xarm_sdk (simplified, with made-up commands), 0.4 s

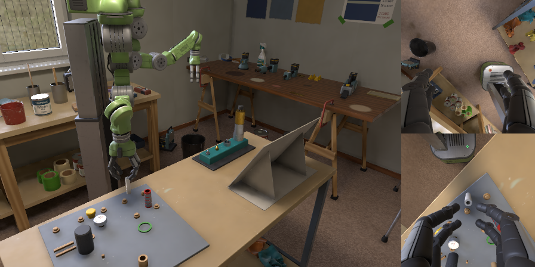R 129 -499 114, 0 0 -100, 100 -3 0, 28, tips 18 -22 146, 18 22 146, -18 22 147, -18 -22 146. L 416 457 233, 0 0 -100, 0 -100 0, 126, tips 18 74 147, 18 -74 147, -18 -74 147, -18 74 147. Base. Camera 360 -1446 751, 5 90 -44, 100 -4 2
right.set_servo_cartesian([128.8, -499.5, 113.7, 180.0, -0.1, 88.2])
right.set_gripper_position(192)
right.move_thumb(18.0, -22.3, 146.3)
right.move_index(18.4, 22.2, 146.4)
right.move_middle(-18.4, 22.2, 147.0)
right.move_ring(-18.4, -21.7, 146.5)
left.set_servo_cartesian([415.5, 456.7, 232.7, 179.9, 0.1, 0.0])
left.set_gripper_position(850)
left.move_thumb(18.4, 74.0, 146.6)
left.move_index(18.4, -74.1, 146.5)
left.move_middle(-18.4, -74.1, 146.5)
left.move_ring(-18.4, 74.1, 146.5)
base.move(0.0, 0.0, 0.0)

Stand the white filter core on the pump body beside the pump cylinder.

right.set_servo_cartesian([129.2, -499.2, 78.5, 179.9, -0.1, 88.2])
right.set_gripper_position(189)
right.move_thumb(18.0, -21.5, 146.3)
right.move_index(18.4, 22.3, 146.3)
right.move_middle(-18.4, 22.4, 146.5)
right.move_ring(-18.4, -21.2, 146.2)
left.set_servo_cartesian([415.4, 456.8, 232.7, 180.0, 0.1, 0.0])
base.move(-0.1, 0.0, 0.0)
